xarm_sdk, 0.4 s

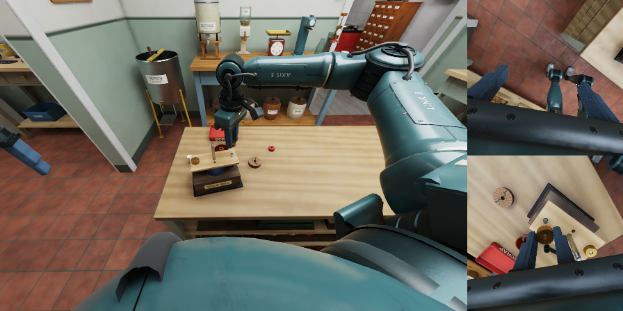R 465 -176 198, 0 0 -100, -63 77 0, 26. L 421 292 300, 0 0 -100, 0 -100 0, 110. Base. Head -23 46. Camera 104 -31 528, 64 -27 -72, -39 -92 0
right.set_servo_cartesian([464.7, -176.4, 197.6, 179.7, 0.1, -140.8])
right.set_gripper_position(200)
left.set_servo_cartesian([420.8, 291.9, 299.7, -180.0, 0.0, 0.0])
left.set_gripper_position(850)
base.move(0.0, 0.0, 0.0)
head.move(-22.8, 45.8)

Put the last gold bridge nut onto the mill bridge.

right.set_servo_cartesian([462.8, -176.6, 163.1, 180.2, 0.2, -136.0])
right.set_gripper_position(114)
left.set_servo_cartesian([420.8, 292.0, 299.7, -180.0, 0.0, 0.1])
head.move(-22.7, 45.7)
